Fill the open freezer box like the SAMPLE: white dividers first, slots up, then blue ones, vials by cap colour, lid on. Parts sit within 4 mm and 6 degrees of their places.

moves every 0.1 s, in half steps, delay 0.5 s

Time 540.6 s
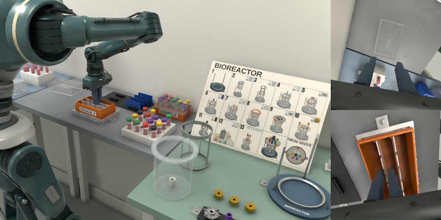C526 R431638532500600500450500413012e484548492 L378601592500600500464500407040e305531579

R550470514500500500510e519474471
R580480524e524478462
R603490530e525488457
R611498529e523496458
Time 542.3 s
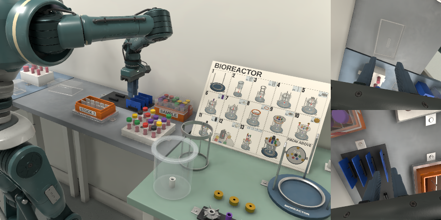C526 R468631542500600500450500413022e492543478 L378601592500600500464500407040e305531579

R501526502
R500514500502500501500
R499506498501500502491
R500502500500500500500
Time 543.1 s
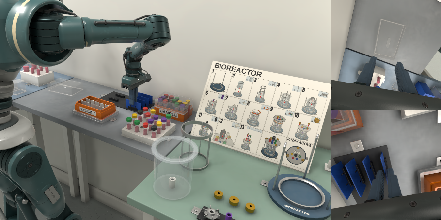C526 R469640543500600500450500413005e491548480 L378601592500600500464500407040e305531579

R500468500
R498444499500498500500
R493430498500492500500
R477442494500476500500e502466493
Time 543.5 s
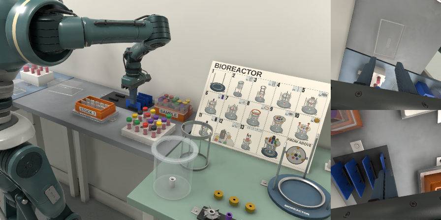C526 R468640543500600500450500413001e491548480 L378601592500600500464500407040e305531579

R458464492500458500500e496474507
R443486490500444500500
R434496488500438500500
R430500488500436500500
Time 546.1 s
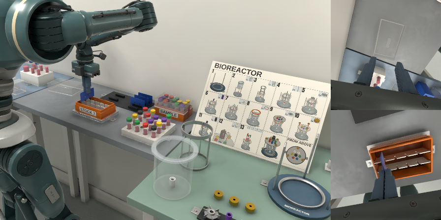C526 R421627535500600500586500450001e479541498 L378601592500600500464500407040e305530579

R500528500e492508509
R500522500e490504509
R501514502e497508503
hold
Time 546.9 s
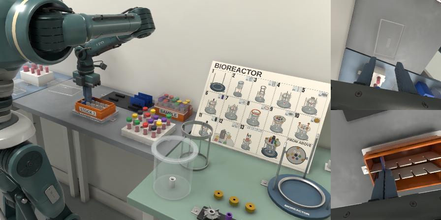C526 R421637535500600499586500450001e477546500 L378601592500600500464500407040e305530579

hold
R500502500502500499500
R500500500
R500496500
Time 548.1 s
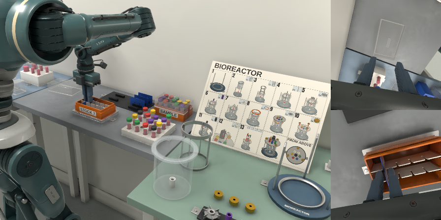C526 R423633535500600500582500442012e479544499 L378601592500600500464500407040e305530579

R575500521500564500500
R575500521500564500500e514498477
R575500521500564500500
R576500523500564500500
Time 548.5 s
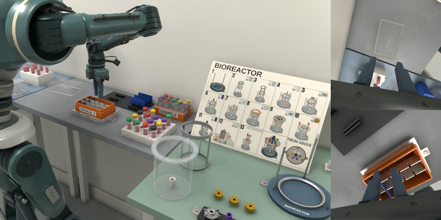C526 R436631539500600500554500416022e485543491 L378601592500600500464500407040e305530579

R575502521500564500500
R571500521500560500500
R564500518500556500500
R548500513499544498500
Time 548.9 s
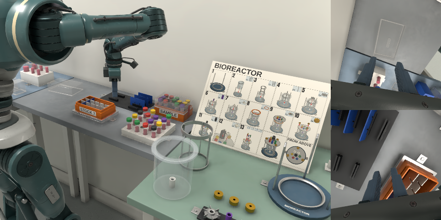C526 R453631544500600500508500400022e488543485 L378601592500600500464500407040e305530579

R527502507499528498500
R512500505500514500500
hold
hold
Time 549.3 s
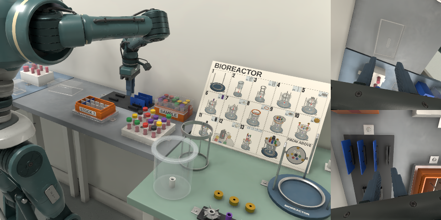C526 R468631548499600500462500407022e490545482 L378601592500600500464500407040e305530579

hold
R501506502502500499488
R502514501
R502528501
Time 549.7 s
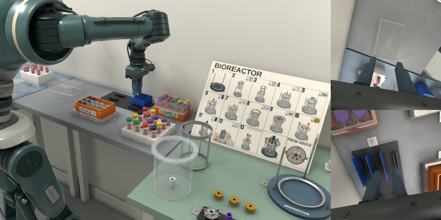C526 R472631549500600500450500414022e490545482 L378601592500600500464500407040e305530579

R501538504
R501538502
R501526502
R500514500
R500506500500498500491
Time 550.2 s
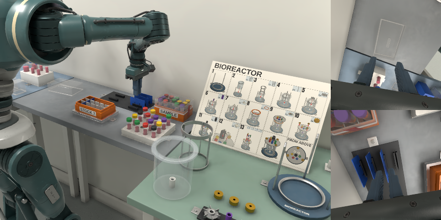C526 R472633549500600501450500414009e490547482 L378601592500600500464500407040e305530579

hold
hold
hold
R500496500
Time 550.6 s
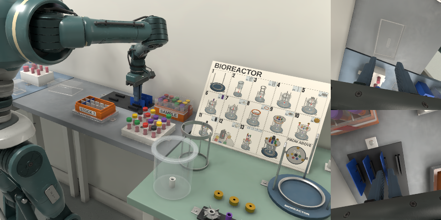C526 R473640550500600500450500414009e489550484 L378601592500600500464500407040e305530579

R500484500
R500468500e503478497
R498444499500498500500e507462494
R494430495499494498500
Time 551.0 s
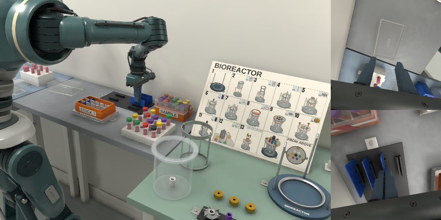C526 R473640550500600500450500413001e489550484 L378601592500600500464500407040e305530579

R478442490500476500500
R460464485500458500500
R446484479500446500500
R436496475500438500500
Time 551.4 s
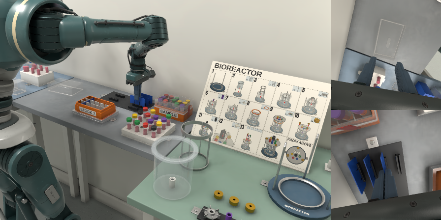C526 R472635550500600500451500413001e490546483 L378601592500600500464500407040e305530579

R431502473500436500500
R431500473500436500500
R433500472500436500500
R431500473498436501500e489492520
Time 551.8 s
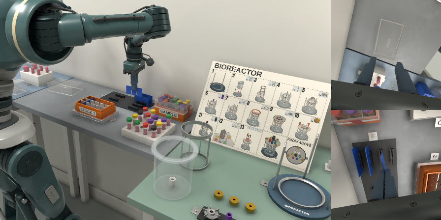C526 R466624547500600501471501404001e491541481 L378601592500600500464500407040e305530579

R431500473498436501500e488492522
R433500472500436500500e486496523
R434504474500436500500e485500525
R438504475500440500500e481502529
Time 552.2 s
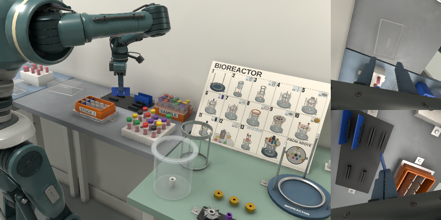C526 R451624541500600501519501402001e490540483 L378601592500600500464500407040e305530579

R450502479500450500500e486496523
R464504486501462502500
R481504493499478502500
R493502498498492501500
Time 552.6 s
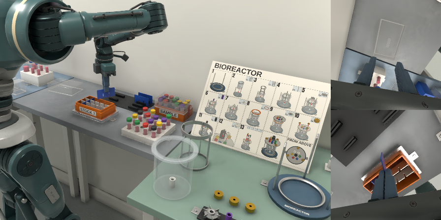C526 R436625535500600500563500423001e486539488 L378601592500600500464500407040e305531579

hold
hold
hold
hold
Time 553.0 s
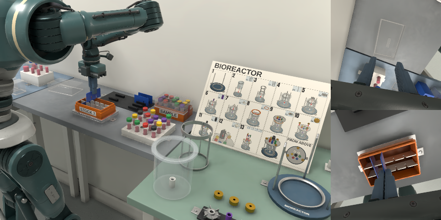C526 R427625531500600500586501449001e484539492 L378601592500600500464500407040e305530579

R502502499
R502508499
R500514500501500498500
R500520500
R500524500
R500528500
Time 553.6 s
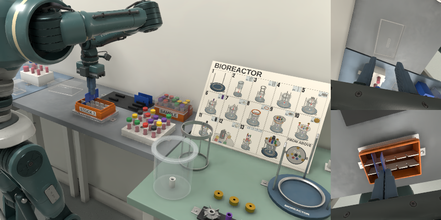C526 R426626531500600500587500450001e484539492 L378601592500600500464500407040e305530579

R500530500
R500530500
R500526500
R500522500
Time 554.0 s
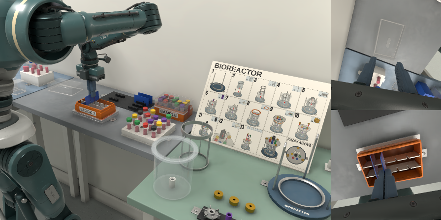C526 R426630531501600500587499450001e483542493 L378601592500600500464500407040e305530579

R500514500
R500506500
R500502500
hold
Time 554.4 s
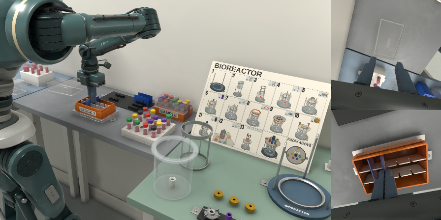C526 R427637531501600500587499450001e482546494 L378601592500600500464500407040e305530579

hold
R500502500500500500511
hold
hold
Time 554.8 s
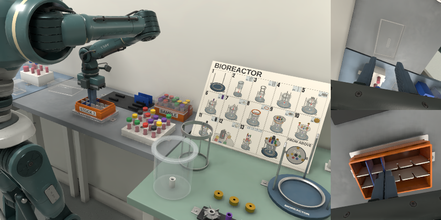C526 R427638531501600500587499450001e482547495 L378601592500600500464500407040e305530579

hold
R500496500
R500488500
R505478503500506500500
R515470508500518500500
R532470517501534502510
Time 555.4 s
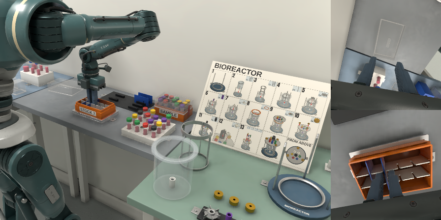C526 R427638531501600500587499450012e482547495 L378601592500600500464500407040e305530579

R554480528500550500500
R566490532500560500500
R571496535500564500500e513496480
R574500537500564500500
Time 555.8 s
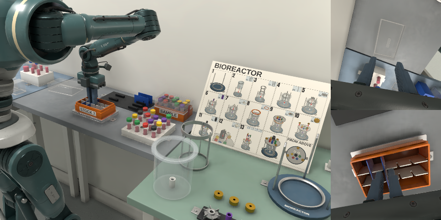C526 R427635532501600500585499447012e483545493 L378601592500600500464500407040e305530579

R574500537500564500500
R574502537500564500500
R572500537500564500500
R574500537500564500500
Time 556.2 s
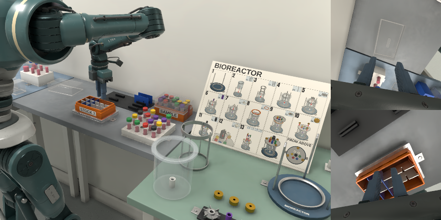C526 R439631538500600500559500419022e487543488 L378601592500600500464500407040e305530579

R574500537500564500500
R569500534500560500500
R559500530500556500500
R545502524500544500500
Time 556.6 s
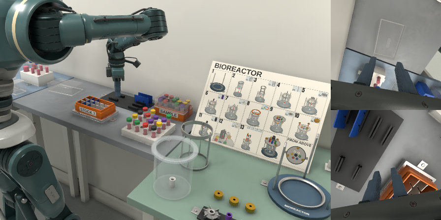C526 R455631546500600500514500401022e489545485 L378601592500600500464500407040e305530579

R527500515501528498500
R512500507501514498500e497492505
hold
hold
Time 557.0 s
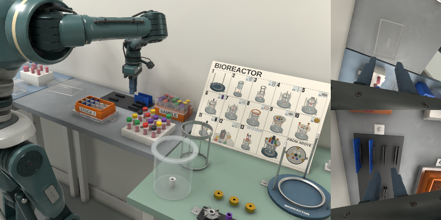C526 R471631553500600500467500406022e488547486 L378601592500600500464500407040e305530579

hold
hold
R502506501500498500488
R503514503
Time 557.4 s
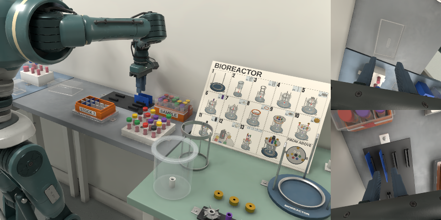C526 R476631556500600500449500414022e487546487 L378601592500600500464500407040e305530579

R503528503
R503538503
R501536502
R501526502
R500514500
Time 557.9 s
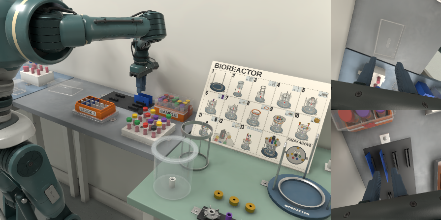C526 R476632556501600500450500413015e487547487 L378601592500600500464500407040e305530579

R500506500500500500491
hold
hold
hold
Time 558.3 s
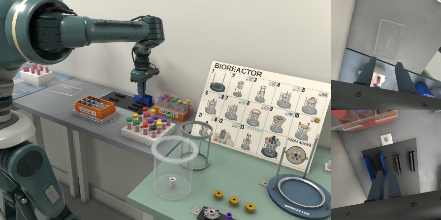C526 R477639556500600500451500413009e486551489 L378601592500600500464500407040e305530579

R500496500
R500484500
R500468500
R499446498500498500500
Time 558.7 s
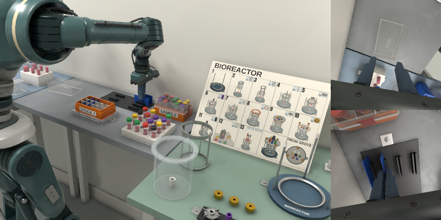C526 R477640556500600500451500413001e486552489 L378601592500600500464500407040e305530579

R494430495500492500500
R479442485500476500500
R461464474498458501500
R446484466498446501500
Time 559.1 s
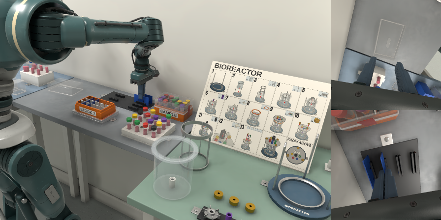C526 R477638556501600500451500413001e486550488 L378601592500600500464500407040e305530579

R439494462500438500500
R435500457500436500500e505490490
R434502455501436502500e502488493
R433502457501436502500
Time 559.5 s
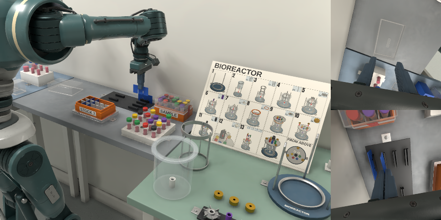C526 R473626554501600500462500407001e489543484 L378601592500600500464500407040e305530579

R435500457500436500500
R436496459500436500500
R435502457498436501500
R436504459498436501500
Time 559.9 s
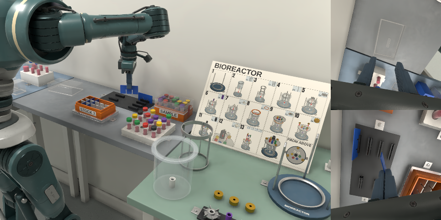C526 R460624546500600500507500400001e490541482 L378601592500600500464500407040e305530579

R440504461500440500500
R451504469500450500500
R466504477500462500500
R482502489500478500500
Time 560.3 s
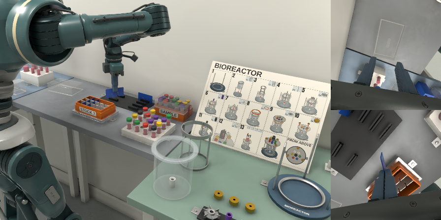C526 R446624536500600500554500416001e490540482 L378601592500600500464500407040e305531579

R493500496e497494505
hold
hold
hold
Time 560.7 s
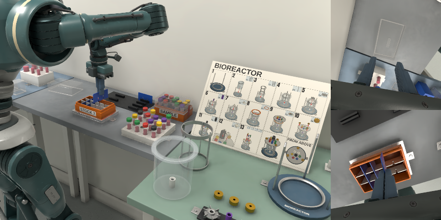C526 R433625528501600500585500447001e488540486 L378601592500600500464500407040e305531579

hold
R502502499
hold
R502508501
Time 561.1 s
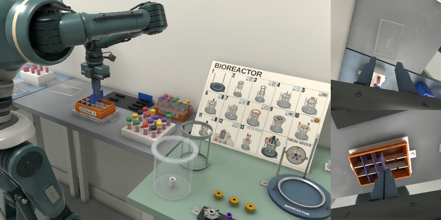C526 R432625528500600500587500450001e487540486 L378601592500600500464500407040e305531579

R501514502
R500520500
R499524498
R500528500
R501530502
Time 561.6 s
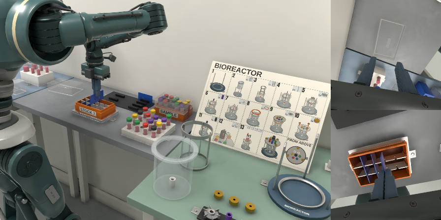C526 R432626528500600500586500450001e488540486 L378601592500600500464500407040e305531579

R500530500
R500528500
R500522500
R500514500
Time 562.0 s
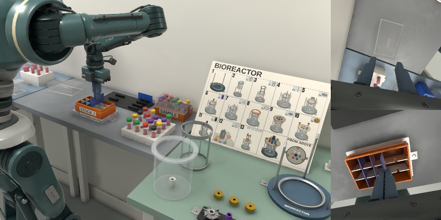C526 R432630528500600500587500450001e487543487 L378601592500600500464500407040e305531579

R500508500
hold
hold
R500502500500500500511
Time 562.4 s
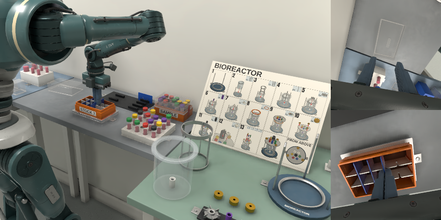C526 R432637528500600500587500450001e486547488 L378601592500600500464500407040e305531579

hold
hold
hold
R500496500
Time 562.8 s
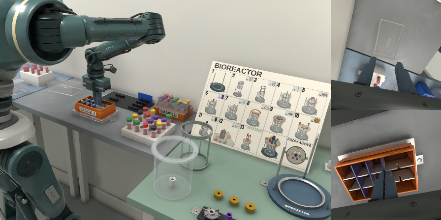C526 R432638528500600500587500450001e486547488 L378601592500600500464500407040e305531579

R500488500
R506478505500506500500
R514468511500516500500
R532468524500532500510
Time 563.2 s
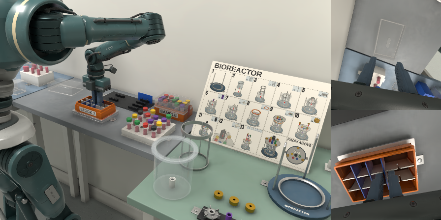C526 R433638528500600500587500450012e486548488 L378601592500600500464500407040e305531579

R554478540500550500500
R564490548500560500500e507494488
R569498550500564500500e504496493
R570500552500564500500
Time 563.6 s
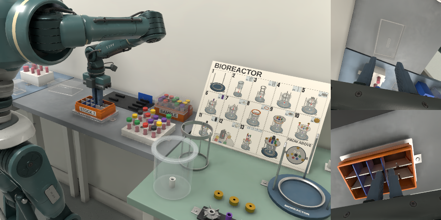C526 R434634529500600500584500445012e487545487 L378601592500600500464500407040e305531579

R570500552500564500500
R570500552500564500500
R569502550500564500500
R569500550500564500500
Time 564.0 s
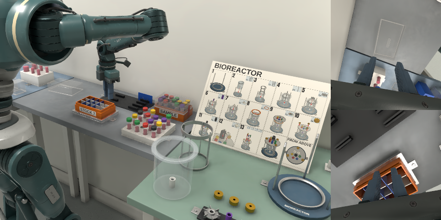C526 R447631538500600500554500416022e489544484 L378601592500600500464500407040e305531579

R572500552500564500500
R567500549500562500500
R559502543499556498500
R545500532501544498500
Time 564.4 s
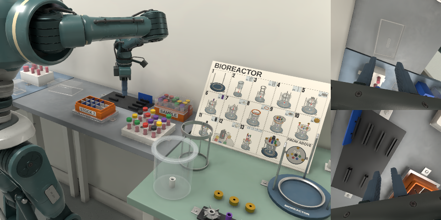C526 R462631550500600500508500400022e488546485 L378601592500600500464500407040e305531579

R527500519502528499500
R511500509502514499500
R503500503
hold
